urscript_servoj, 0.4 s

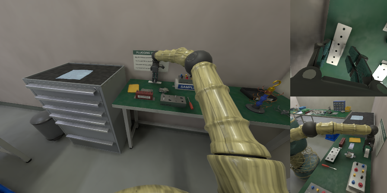R joints 115 17 33 44 -39 -77 -57, 1024 -310 42, 5 -2 -100, -91 41 -5, 53. Torso joints 420. Base. Camera 136 -19 466, 80 -17 -57, -21 -98 0
servoj([2.0098, 0.2999, 0.5756, 0.7665, -0.6782, -1.3394, -0.9915])
rq_move(135)
set_torso([0.420])
set_base([0.000, 0.000, 0.0000])

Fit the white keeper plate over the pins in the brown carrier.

servoj([1.9753, 0.2852, 0.5765, 0.7053, -0.6623, -1.3758, -0.9877])
rq_move(144)
set_base([0.000, 0.000, -0.0001])
